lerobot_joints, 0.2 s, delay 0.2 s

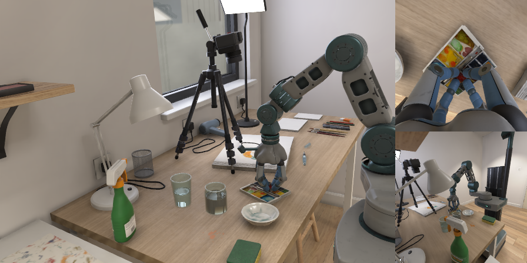R joints 72 -73 18 120 0 42 111, 443 -150 29, 0 1 -100, -33 -94 0, 19, tips 0 -19 157, 18 0 156, 0 19 157, -18 0 157. Torso joints 470. Camera 36 843 578, 55 -78 -30, -83 -56 -7
{"j1.pos": 72.3, "j2.pos": -73.5, "j3.pos": 18.0, "j4.pos": 120.0, "j5.pos": -0.4, "j6.pos": 42.2, "j7.pos": 110.8, "grip.pos": 12, "thumb_x.pos": 0.0, "thumb_y.pos": -19.3, "thumb_z.pos": 157.3, "index_x.pos": 18.3, "index_y.pos": 0.0, "index_z.pos": 156.5, "middle_x.pos": 0.0, "middle_y.pos": 19.1, "middle_z.pos": 157.3, "ring_x.pos": -18.1, "ring_y.pos": 0.0, "ring_z.pos": 156.9, "t1.pos": 469.7}

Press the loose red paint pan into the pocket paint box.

{"j1.pos": 72.4, "j2.pos": -73.5, "j3.pos": 18.0, "j4.pos": 120.1, "j5.pos": -0.4, "j6.pos": 42.0, "j7.pos": 110.7, "grip.pos": 17, "thumb_x.pos": 0.0, "thumb_y.pos": -23.3, "thumb_z.pos": 157.3, "index_x.pos": 21.3, "index_y.pos": 0.0, "index_z.pos": 156.4, "middle_x.pos": 0.0, "middle_y.pos": 23.1, "middle_z.pos": 157.4, "ring_x.pos": -22.2, "ring_y.pos": 0.0, "ring_z.pos": 156.9, "t1.pos": 469.7}
